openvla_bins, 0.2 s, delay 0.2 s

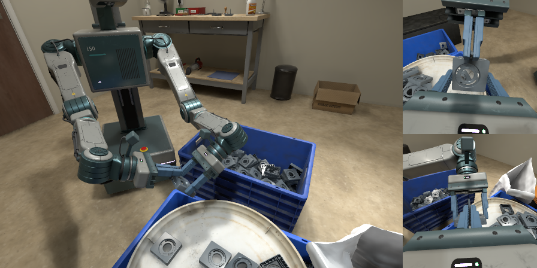R -73 108 578, 86 16 49, 41 37 -83, 4. L -51 149 609, -73 68 -6, -41 -36 84, 74. Camera 983, -2 -84 -54

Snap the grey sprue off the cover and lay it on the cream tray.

128 129 126 141 140 139 0 128 128 128 128 128 128 149
